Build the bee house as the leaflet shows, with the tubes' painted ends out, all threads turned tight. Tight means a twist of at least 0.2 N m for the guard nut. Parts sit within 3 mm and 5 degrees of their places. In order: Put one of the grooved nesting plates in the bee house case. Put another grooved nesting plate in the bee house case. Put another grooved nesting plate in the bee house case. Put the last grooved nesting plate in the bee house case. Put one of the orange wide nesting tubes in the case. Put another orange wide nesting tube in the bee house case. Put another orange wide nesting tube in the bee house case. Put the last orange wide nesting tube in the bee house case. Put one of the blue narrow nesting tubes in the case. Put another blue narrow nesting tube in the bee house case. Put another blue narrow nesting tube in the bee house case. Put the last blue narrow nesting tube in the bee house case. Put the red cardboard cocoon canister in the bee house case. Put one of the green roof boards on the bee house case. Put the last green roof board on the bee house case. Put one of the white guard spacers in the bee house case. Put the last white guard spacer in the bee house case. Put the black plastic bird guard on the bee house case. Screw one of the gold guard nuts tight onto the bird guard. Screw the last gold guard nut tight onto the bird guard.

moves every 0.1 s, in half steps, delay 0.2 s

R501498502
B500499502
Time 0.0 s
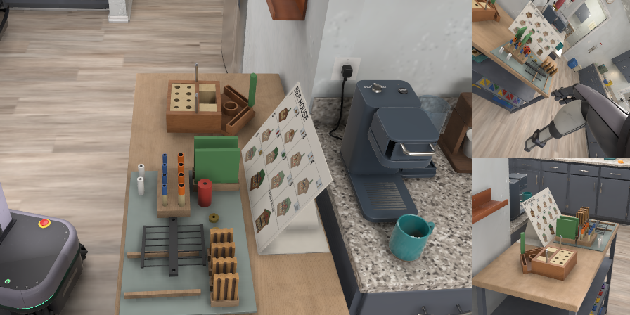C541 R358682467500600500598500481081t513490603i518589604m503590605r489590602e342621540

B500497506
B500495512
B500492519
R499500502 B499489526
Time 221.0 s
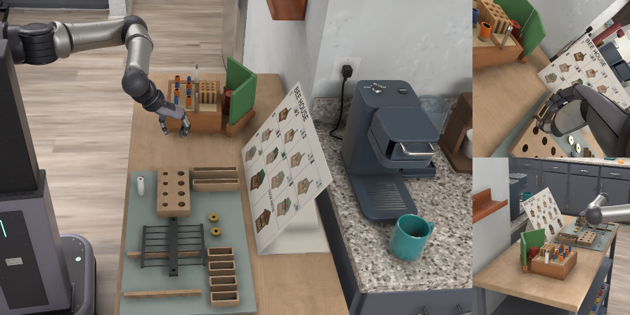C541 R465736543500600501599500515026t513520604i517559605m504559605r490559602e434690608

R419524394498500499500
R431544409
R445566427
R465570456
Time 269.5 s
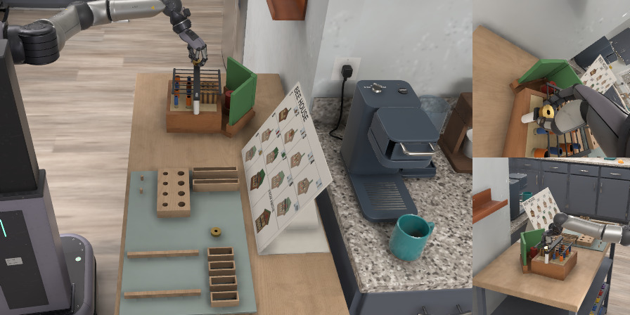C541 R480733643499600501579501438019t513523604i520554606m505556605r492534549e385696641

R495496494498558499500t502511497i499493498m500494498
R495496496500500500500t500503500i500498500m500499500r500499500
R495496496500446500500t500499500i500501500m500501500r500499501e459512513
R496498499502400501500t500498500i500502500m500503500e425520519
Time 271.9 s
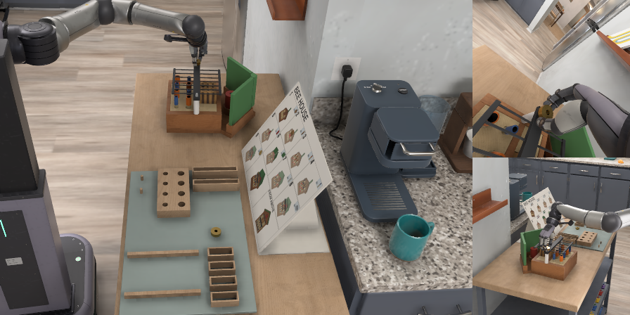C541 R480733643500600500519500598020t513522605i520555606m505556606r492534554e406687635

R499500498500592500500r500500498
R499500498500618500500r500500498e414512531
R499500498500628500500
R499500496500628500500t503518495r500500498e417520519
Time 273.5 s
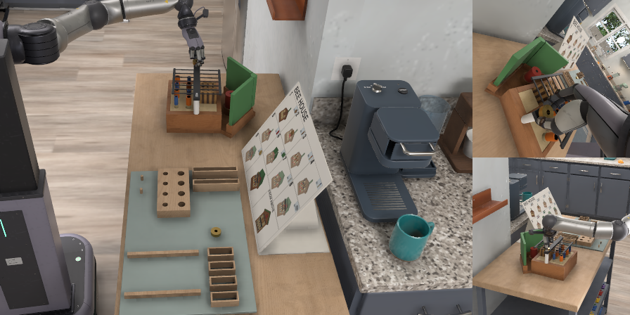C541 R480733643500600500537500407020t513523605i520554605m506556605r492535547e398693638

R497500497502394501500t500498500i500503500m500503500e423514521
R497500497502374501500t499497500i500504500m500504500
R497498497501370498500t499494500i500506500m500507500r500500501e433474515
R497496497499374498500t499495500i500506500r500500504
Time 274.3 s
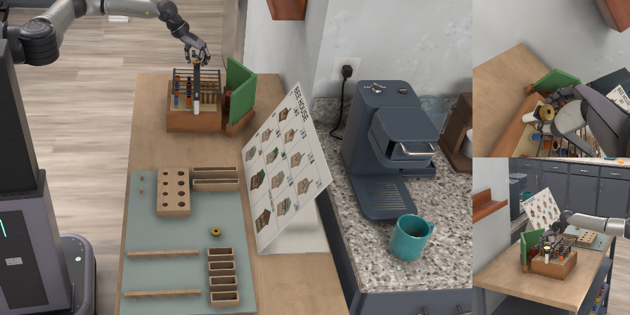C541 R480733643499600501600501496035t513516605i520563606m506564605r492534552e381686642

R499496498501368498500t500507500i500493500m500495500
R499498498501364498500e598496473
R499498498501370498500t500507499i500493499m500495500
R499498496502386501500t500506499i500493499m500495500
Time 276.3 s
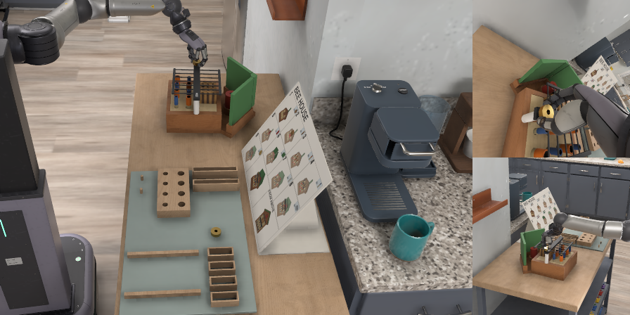C541 R480733643499600501580501440019t513523604i521554606m505556605r492534549e384690642

R497496495498564499500t502512497i498493498m500493498
R495496494500504500500t501504499i500498499m500498499e512506495
R495498496502450501500t500499500i500501500m500501500r500500501e463512512
R497498497502404501500t500498500i500503500m500503500
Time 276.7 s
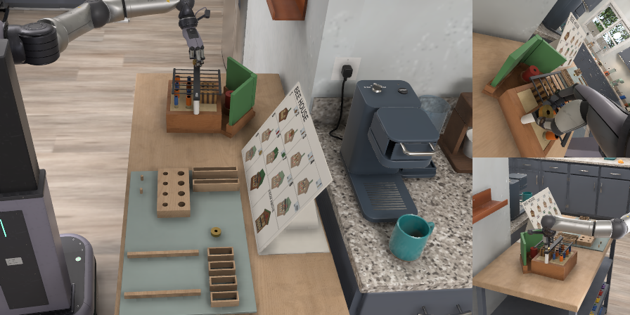C541 R480733643500600499537499407020t513523605i520554606m506556606r492535548e398691638

R496498499502380501500t499497500i500504500m500504500e417488521
R497496497500372500500t499496500i500505500m500505500
R499496496501374498500t499495500i500508500m500506500r500499503e458410508
R500496494501384496500t499497500i499506500r500499505e495364494
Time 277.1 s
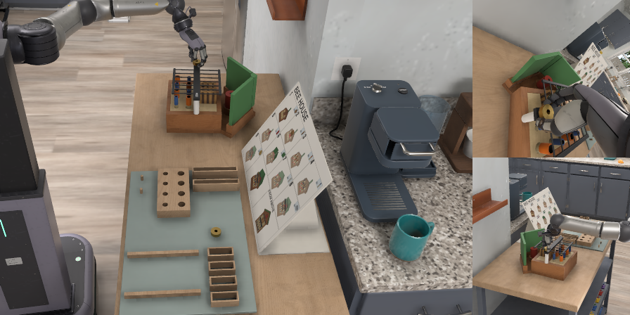C541 R480733643499600501580501440026t514520605i521558606m505559606r492535549e388692641

R497498495499392498500i499502500m500501500
R495500494499398498500r500500504e547386470
R497500495499396498500
R499498496499392498500
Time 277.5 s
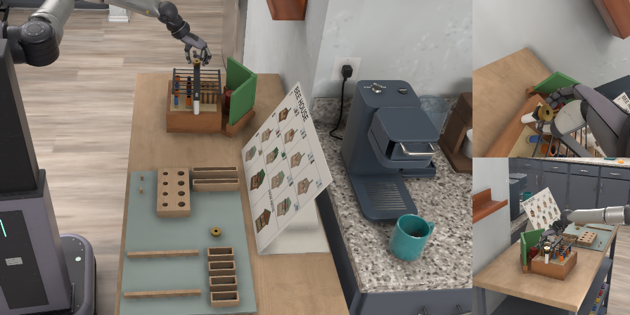C541 R480733643499600501600501505035t513516605i520564606m505564606r492534553e384672641

R499498498501384498500r500500501e581474466
R499498498501374498500
R499498498500374500500t500506500i500493500m500494500
R499498496500384500500e591514460
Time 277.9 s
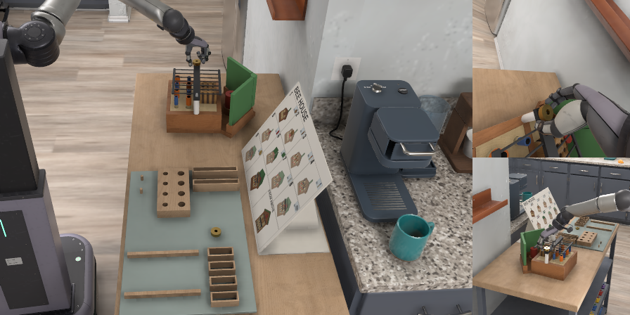C541 R480733643500600500577500564034t513516605i520563606m505563606r492534555e394660635

R497498495500414500500t500506500i500492500m500494500
R497498495500450500500t500505500i500492500m500494500
Rt500500499i500492500m500494500
Rt499504499i500496499m500498499
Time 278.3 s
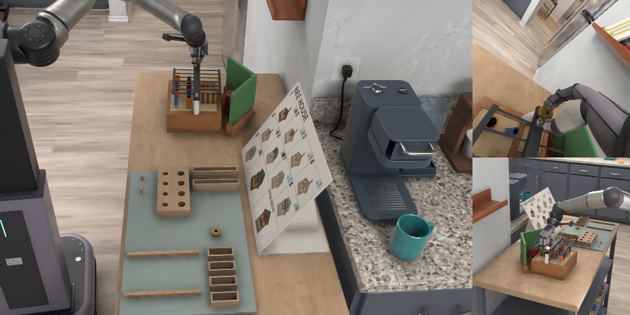C541 R480733643500600500524500597023t513521605i520556606m505557606r492534555e408661629

Rt500512497i499494498m500496498r500500498
Rt501519495i498492497m500494497
R497498495500508500500t501519494i498491496m499493496r500500497
R497500495500522500500t501519494i498489496m499491496
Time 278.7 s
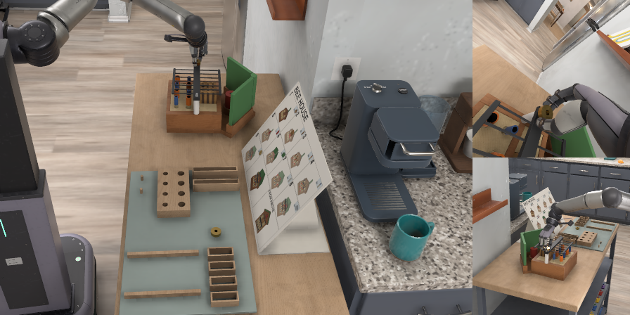C541 R480733643500600500519500598021t513522605i521554606m505555606r492534555e410661628

R497500497500552500500r500500498
R499498498500586500500r500500498e441498530
R499498498500614500500r500500498
R499498498501626498500
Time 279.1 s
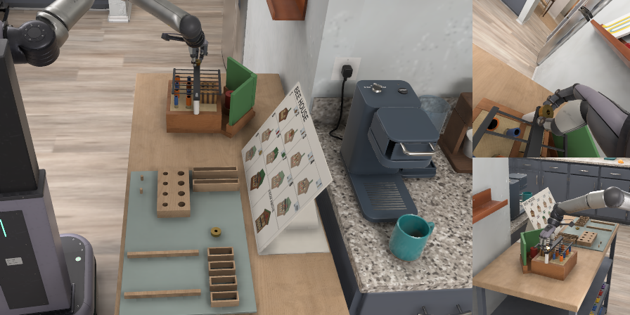C541 R480733643499600500544501590019t513523604i520554606m505555605r492534552e405660630

R497498495501612498500t501518495r500500498e425516534
R499498496501580498500
R499498496501552498500e476510512
R499498496500536500500r500501498e491498502
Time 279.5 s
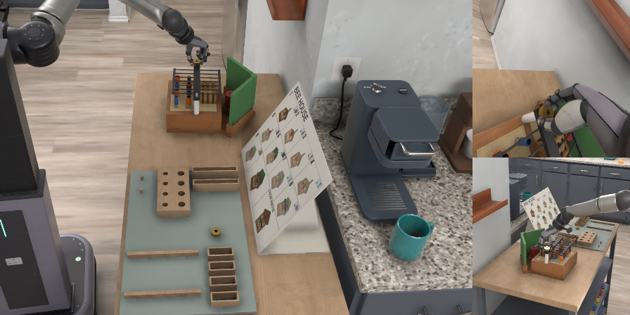C541 R480733643500600500590500544019t513523604i520554606m505555605r492534549e391661636

R497498495500532500500
R497498495500530500500
R497498495501530498500
R497498495500530500500r499501499
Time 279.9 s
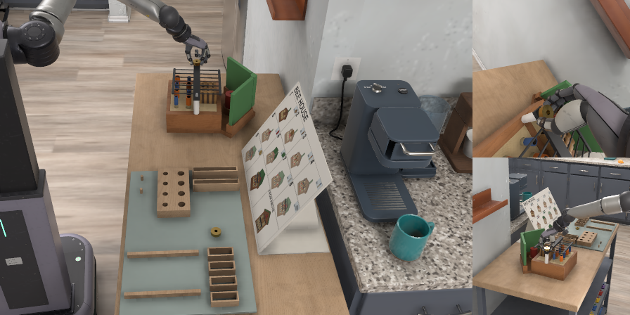C541 R480733643500600500597500526019t513523605i520554606m505555605r492535548e389660636

R497498495500530500500
R497498495500532500500
R497498495500532500500
R497498495500532500500
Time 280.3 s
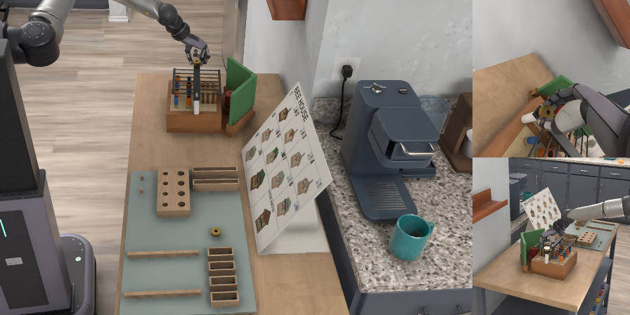C541 R480733643500600500600500508019t513523605i520554606m505555605r491536547e386664638

R497498495500532500500
R497498495500532500500
R497498495500532500500
R498498493500532500500
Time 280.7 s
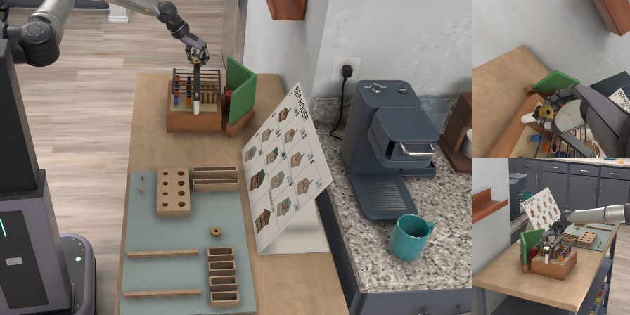C541 R480733643500600500599500489019t513523605i520554606m505555605r491536547e383670640

R497498495500534500500
R497498495500558500500
R497498495499590502500e534574498
R497498495499618502500
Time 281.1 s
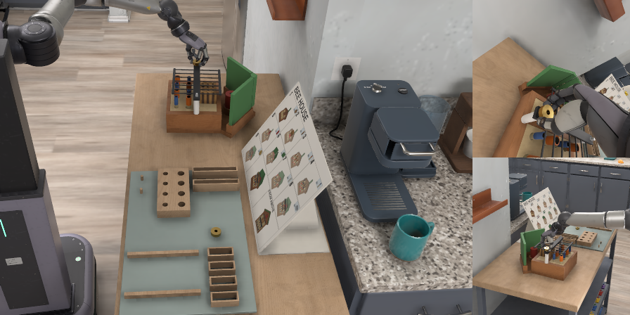C541 R480733643500600500595500469019t513523605i520554606m505555605r491536547e382676642

R497498495498628499500
R495498494499610498500
R495498494499578498500t502515495i498490497m500492497
R495498494501522498500t501507498i499496499m500497499e524508490
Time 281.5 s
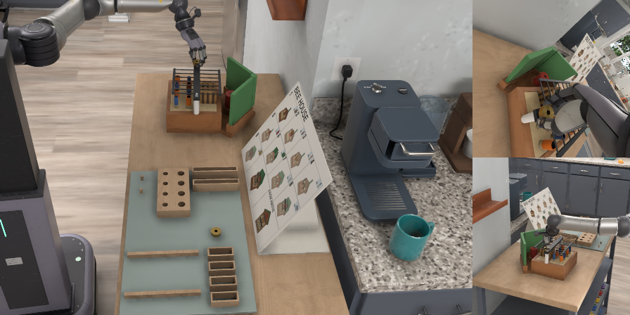C541 R480733643499600500556500417019t513523605i520554606m505555605r491536547e391687641

R495498494502466501500t500499500i500501500m500501500
R495498496502414501500t500499500i500503500m500502500e431496521
R494498498502382501500t500498500i500504500m500504500
R497498497500372500500t499497500i500504500m500505500e431452515
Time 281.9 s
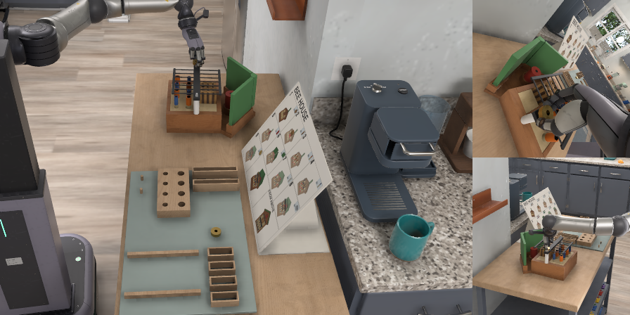C541 R480733643500600500548500412022t514521605i520555606m505556605r491536547e396688639

R497496495501374498500t499495500i500507500m500507500r500499503
R497496495499384498500i500507499r500499504
R497498495499398496500t500498500i500504500m500502500r500500505
R497498495499408498500i499500500r501499505
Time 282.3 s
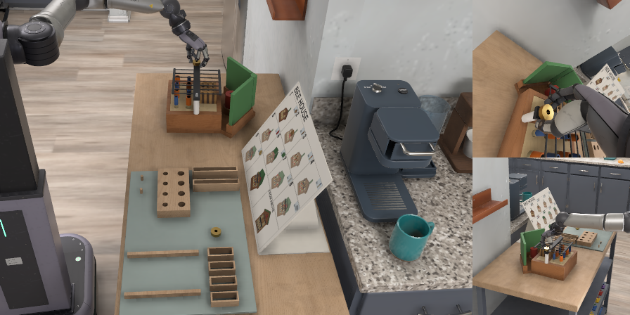C541 R480733643499600501595501468032t513517605i520561606m505562605r491535548e384680642

R497498495501412498500r501499504
R497498495500412500500r500499503
R497498495500410500500r500499502
R499500498498406499500t500506500i500494500m500495500
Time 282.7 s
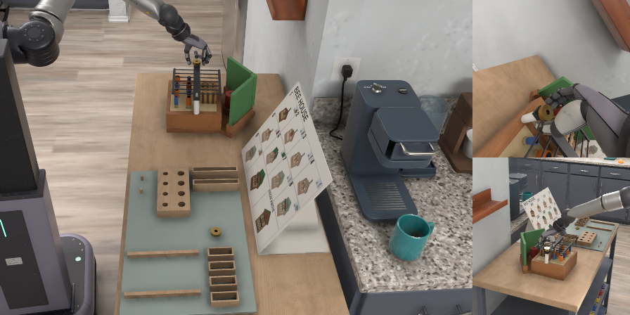C541 R480733643500600501597500523034t513516605i520563606m505563605r492534554e390656635

R499500498501390498500r500500501
R499498498501380498500t500506500i500494500
R497498495501382498500t500505500i500494500m500495500
R498498493500404500500t500500499i500494500m500495500
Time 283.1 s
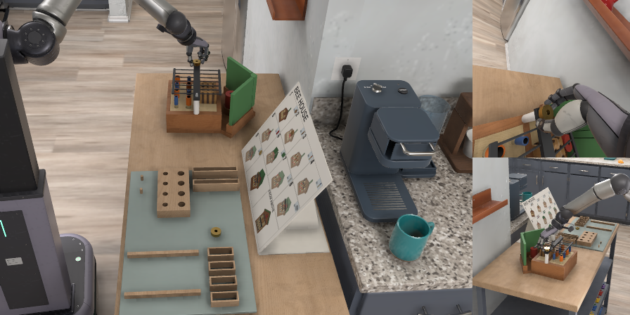C541 R480733643499600500568501573025t513520605i520558606m505559605r492534555e403646623

R497500495500452500500i500499499
R497498495500506500500t499505499i500496499m500499500e500508506
R497498497500564500500t500512498i499493498m500497499r500500498e463494526
R497498497500602500500t500518496i499490498m500495498
